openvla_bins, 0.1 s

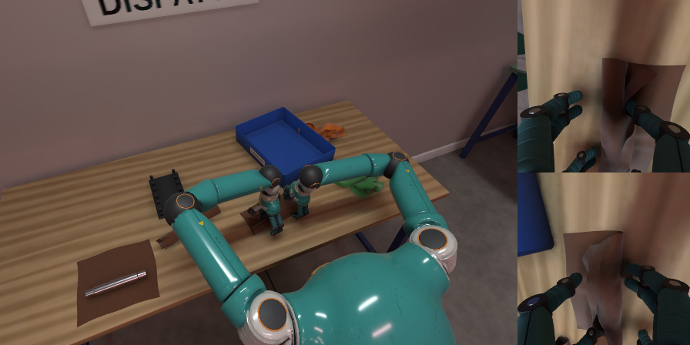R 123 124 1186, -16 48 86, 50 80 -34, 61, tips 0 -40 146, 12 39 146, -12 38 147. L 37 182 1138, 2 72 69, -53 -58 62, 60, tips 0 39 145, 12 -38 147, -12 -39 147. Base. Camera 977, 1 -69 -72

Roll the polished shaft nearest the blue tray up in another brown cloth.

129 128 127 128 128 128 122 128 128 128 128 128 128 128 128 128 128 128 128 128 128 128 121 128 128 128 128 128 128 128 128 128 128 128 128
